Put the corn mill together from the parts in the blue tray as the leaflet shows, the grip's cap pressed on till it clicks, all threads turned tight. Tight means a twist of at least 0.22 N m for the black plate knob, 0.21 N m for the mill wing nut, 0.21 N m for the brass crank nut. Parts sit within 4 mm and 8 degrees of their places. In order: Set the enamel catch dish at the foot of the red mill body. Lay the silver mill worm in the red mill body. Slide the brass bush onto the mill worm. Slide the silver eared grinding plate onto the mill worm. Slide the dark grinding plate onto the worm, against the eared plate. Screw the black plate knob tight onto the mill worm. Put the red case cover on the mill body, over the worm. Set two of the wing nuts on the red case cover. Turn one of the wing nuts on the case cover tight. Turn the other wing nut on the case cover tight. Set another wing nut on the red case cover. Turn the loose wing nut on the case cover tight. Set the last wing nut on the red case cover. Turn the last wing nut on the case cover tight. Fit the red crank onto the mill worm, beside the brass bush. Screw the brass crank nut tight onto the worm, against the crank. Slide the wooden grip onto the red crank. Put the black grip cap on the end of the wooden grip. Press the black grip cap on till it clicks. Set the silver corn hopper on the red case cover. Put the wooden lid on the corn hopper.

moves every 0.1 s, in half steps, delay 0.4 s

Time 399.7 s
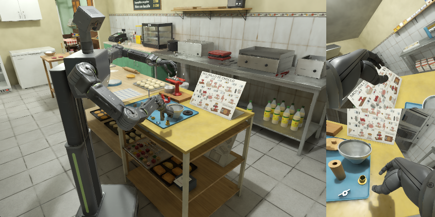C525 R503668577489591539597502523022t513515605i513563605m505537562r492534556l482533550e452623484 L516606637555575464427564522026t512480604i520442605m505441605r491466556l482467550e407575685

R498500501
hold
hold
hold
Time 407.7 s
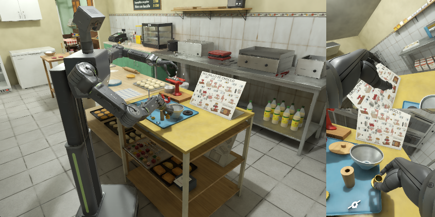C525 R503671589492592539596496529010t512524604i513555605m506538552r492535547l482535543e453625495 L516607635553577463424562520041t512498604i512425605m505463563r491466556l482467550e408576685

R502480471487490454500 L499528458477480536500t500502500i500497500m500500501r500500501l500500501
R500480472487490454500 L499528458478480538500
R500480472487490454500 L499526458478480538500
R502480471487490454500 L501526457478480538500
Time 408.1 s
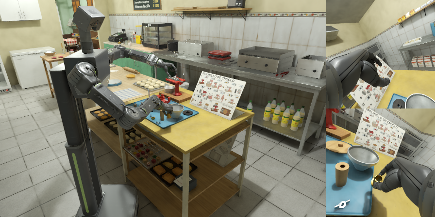C525 R504668584511594533591477534010t512524604i513555605m506538552r492535547l482535543e452626490 L516611630543581460413549506024t513486604i513437605m505463562r492466555l482467550e412577685

R502482471487490454500e484506474 L501526457480480537500
R502482471487490454500 L499528458480480537500
R502482471487488454500 L499528458480480537500
R502484471487490454500 L500528460478480538500
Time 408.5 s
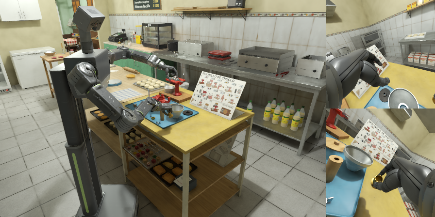C525 R506664580534590528580457542010t512524604i513555605m506538552r492535547l482535543e449628486 L516616623530583453405529490026t513488604i513434605m505463563r492466556l482467550e418579683

R502484471487490454500 L500528460477482536500
R504484471487490454500 L500528460477482536500
R504484471487490454500e483504477 L499528458478480538500
R503484469487490454500e485500478 L499528458478480538500
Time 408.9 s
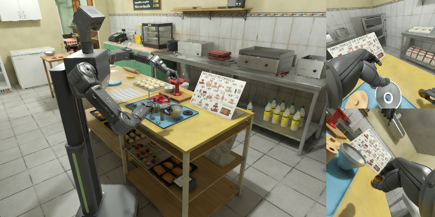C525 R507661575555580523564441550010t512524604i513555605m506538552r492535547l482535543e445629481 L516621616518582445403505477027t513488604i513434605m505463563r492466556l482467550e425581681

R503484469487490454500e488498479 L499528458480480537500
R504484471487488454500e490496480 L499528458480480537500
R504484471486488452500e496494482 L500528460480480537500
R504484471487490454500e502490482 L497528458477480536500
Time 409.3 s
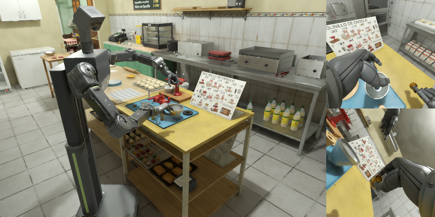C525 R509658571573564522543431558010t513524604i513555605m506538552r492535547l482535543e442630477 L516626609507576436408481467027t513488604i513434605m505463563r492466556l482467550e432583677

R505486473488490457500 L498530460477480536500e535512474
R504486475490492461500 L498530460477480536500
R502490482491492471500 L500530460478480538500
R501492487495496481500 L497528458478480538500
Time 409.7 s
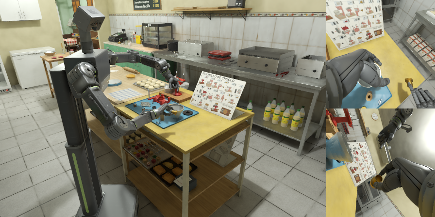C525 R510655566587545523520427566010t513524604i513555605m506538552r492535547l482535543e440630474 L516631602499568427419457461027t513488604i513434605m505463563r492466556l482467550e439585673

R499494492498498488500 L497528458478480538500
R499496496 L498530460479480536500
R499498498499500498500t500513496r500501499 L498530460479482536500
R497498499 L497530458477482536500
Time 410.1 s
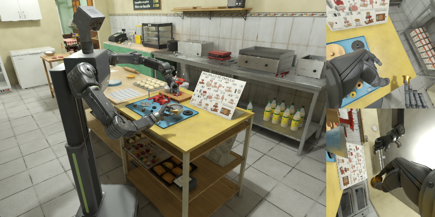C525 R512652562594525525501430571010t513524604i513555605m506538552r492535547l482535543e441628471 L516636595495557418435436460027t513488604i513434605m505463563r492466556l482467550e444588669

R497498499 L497530458478480538500
L496530461479480536500
L497528463480482533500
L496524467483484530500
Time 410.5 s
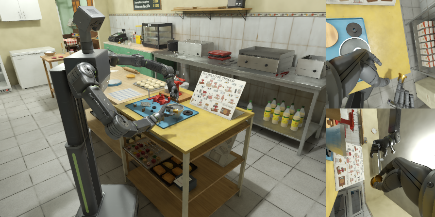C525 R512652561594521525496431572010t512524604i513555605m506538552r492535547l482535543e441627471 L516641587493543410458417464027t513488604i513434605m505463563r492466556l482467550e449593663

L497518475487488522500
L496512482491492516500
hold
hold
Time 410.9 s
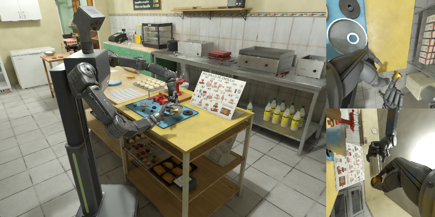C525 R512652561594521525497431572010t512524604i513555605m506538552r492536547l482535543e441627471 L516645581495531405478407470027t513488604i513434605m505463563r492466556l482467550e452597660

hold
hold
hold
hold
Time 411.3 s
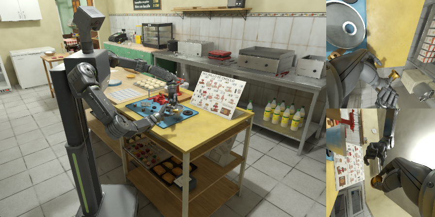C525 R512652561594521525497431572010t512524604i513555605m506538552r492536547l482535543e441627471 L516648578497525403490404476027t513488604i513434605m505463563r492466556l482467550e453599657

L500498500
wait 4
L497502491501496502500
L495504481500494504500
L492508462500490506500
L491510452499486509500e516502479
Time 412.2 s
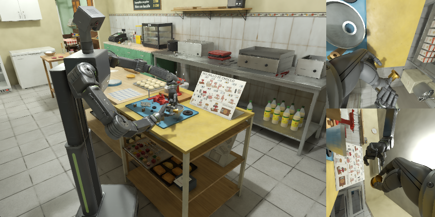C525 R512652561594521525497431572010t512524604i513555605m506538552r492536547l482535543e441627471 L516648578497525403490404476027t513488604i513434605m505463563r492466556l482467550e453599657

L492510450501488508500
L495510453500490506500
L497508458
L499508462
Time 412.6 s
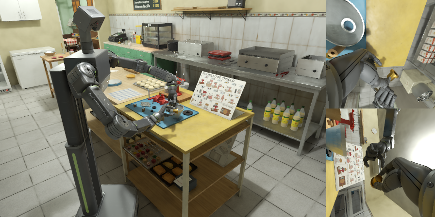C525 R512652561594521525497431572010t512524604i513555605m506538552r492536547l482535543e441627471 L516648576500525403493403475027t513488604i513434605m505463563r492466556l482467550e454600656

L499506468
L498506473
hold
L497500491
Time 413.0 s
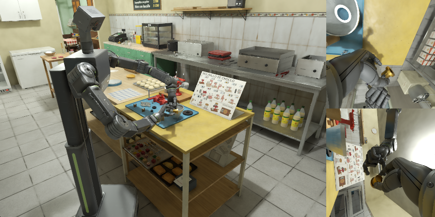C525 R512652561594521525497431572010t512524604i513555605m506538552r492536547l482535543e441627471 L516650567505525403498403475027t513488604i513434605m505463563r492466556l482467550e456600652

hold
Lt500497500i500502500
Lt500494500i500504500
hold
